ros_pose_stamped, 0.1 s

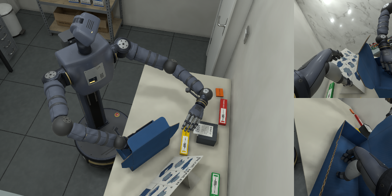R 525 -11 18, 1 0 -100, 17 99 0, 43, tips 14 16 125, 21 75 126, 4 73 126, -13 72 122, -27 74 109. L 668 221 231, 17 -71 -68, -36 60 -71, 90, tips 15 6 125, 21 -99 125, 4 -99 125, -12 -100 121, -28 -99 105. Base. Camera 1076 -374 1437, -46 37 -81, 61 79 1
right_pose: {position: {x: 0.5253, y: -0.0106, z: 0.0180}, orientation: {x: 0.084, y: 0.996, z: 0.001, w: 0.003}}
right_gripper: {position: 0.0432}
right_thumb: {thumb_x: 0.0145, thumb_y: 0.0158, thumb_z: 0.1251}
right_index: {index_x: 0.0208, index_y: 0.0748, index_z: 0.1260}
right_middle: {middle_x: 0.0037, middle_y: 0.0732, middle_z: 0.1255}
right_ring: {ring_x: -0.0130, ring_y: 0.0716, ring_z: 0.1219}
right_little: {little_x: -0.0275, little_y: 0.0736, little_z: 0.1094}
left_pose: {position: {x: 0.6685, y: 0.2209, z: 0.2308}, orientation: {x: -0.205, y: 0.895, z: -0.397, w: 0.007}}
left_gripper: {position: 0.0899}
left_thumb: {thumb_x: 0.0150, thumb_y: 0.0056, thumb_z: 0.1246}
left_index: {index_x: 0.0213, index_y: -0.0991, index_z: 0.1254}
left_middle: {middle_x: 0.0040, middle_y: -0.0994, middle_z: 0.1253}
left_ring: {ring_x: -0.0123, ring_y: -0.0996, ring_z: 0.1213}
left_little: {little_x: -0.0277, little_y: -0.0986, little_z: 0.1053}
base: {forward: 0.0000, left: 0.0000, turn_left: 0.000}

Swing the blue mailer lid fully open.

right_pose: {position: {x: 0.5232, y: -0.0145, z: 0.0030}, orientation: {x: 0.083, y: 0.997, z: 0.001, w: -0.002}}
right_gripper: {position: 0.0273}
right_thumb: {thumb_x: 0.0165, thumb_y: 0.0210, thumb_z: 0.1248}
right_index: {index_x: 0.0218, index_y: 0.0718, index_z: 0.1260}
right_middle: {middle_x: 0.0037, middle_y: 0.0712, middle_z: 0.1255}
right_ring: {ring_x: -0.0130, ring_y: 0.0717, ring_z: 0.1220}
right_little: {little_x: -0.0275, little_y: 0.0737, little_z: 0.1094}
left_pose: {position: {x: 0.6712, y: 0.2201, z: 0.2278}, orientation: {x: -0.204, y: 0.895, z: -0.397, w: 0.006}}
left_gripper: {position: 0.0898}
left_thumb: {thumb_x: 0.0151, thumb_y: 0.0053, thumb_z: 0.1244}
left_index: {index_x: 0.0213, index_y: -0.0990, index_z: 0.1254}
left_middle: {middle_x: 0.0041, middle_y: -0.0996, middle_z: 0.1253}
left_ring: {ring_x: -0.0123, ring_y: -0.0997, ring_z: 0.1213}
left_little: {little_x: -0.0280, little_y: -0.1000, little_z: 0.1046}
base: {forward: 0.0001, left: 0.0000, turn_left: 0.000}
